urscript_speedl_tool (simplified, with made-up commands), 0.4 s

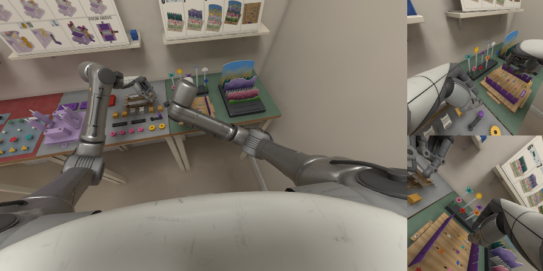R -70 494 520, 17 94 30, -23 -26 94, 3, tips 16 36 135, 17 65 136, 7 47 80, -11 44 71. L -248 482 495, 49 85 -20, -23 -9 -97, 3, tips 16 -36 135, 17 -64 135, 7 -47 81, -11 -44 72. Base. Camera 620, 0 86 50, 100 0 0

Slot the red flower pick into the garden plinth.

right: speedl(in_tool([0.078, 0.188, 0.097, -0.05, -0.05, -0.04]), a=5)
right: rq_move(246)
right: set_thumb([0.000, 0.000, 0.000])
right: set_index([0.000, 0.000, 0.000])
right: set_middle([0.000, 0.000, 0.000])
right: set_ring([0.000, 0.000, 0.000])
left: speedl(in_tool([0.000, 0.000, 0.000, 0.00, 0.00, 0.00]), a=5)
left: rq_move(246)
left: set_thumb([0.000, 0.000, 0.000])
left: set_index([0.000, 0.000, 0.000])
left: set_middle([0.000, 0.000, 0.000])
left: set_ring([0.000, 0.000, 0.000])
set_base([0.000, 0.000, 0.000])
